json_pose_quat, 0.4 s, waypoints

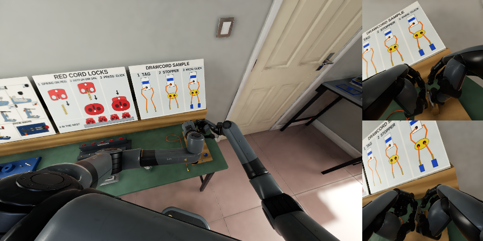R 586 53 853, -35 79 -50, 93 35 -9, 5, tips 17 31 108, 25 61 109, 6 44 75, -13 40 67. L 577 77 852, 40 1 -92, -76 -56 -34, 0, tips 17 -37 107, 24 -50 109, 6 -44 68, -13 -42 61. Base. Head 15 49. Camera 126 20 1455, 64 17 -75, 26 -97 0
{"right": {"position": [0.586, 0.053, 0.853], "rotation": [0.431, -0.510, -0.700, -0.253], "gripper": 0.005, "thumb": [0.017, 0.031, 0.108], "index": [0.025, 0.061, 0.109], "middle": [0.006, 0.044, 0.075], "ring": [-0.013, 0.040, 0.067]}, "left": {"position": [0.577, 0.077, 0.852], "rotation": [0.102, -0.865, 0.459, -0.176], "gripper": 0.000, "thumb": [0.017, -0.037, 0.107], "index": [0.024, -0.050, 0.109], "middle": [0.006, -0.044, 0.068], "ring": [-0.013, -0.042, 0.061]}, "base": [0.000, 0.000, 0.000], "head": [0.260, 0.850]}

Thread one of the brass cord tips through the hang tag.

{"right": {"position": [0.583, 0.060, 0.850], "rotation": [0.432, -0.510, -0.699, -0.253], "middle": [0.006, 0.044, 0.074]}, "left": {"thumb": [0.018, -0.039, 0.106], "index": [0.024, -0.047, 0.107], "ring": [-0.013, -0.042, 0.060]}}
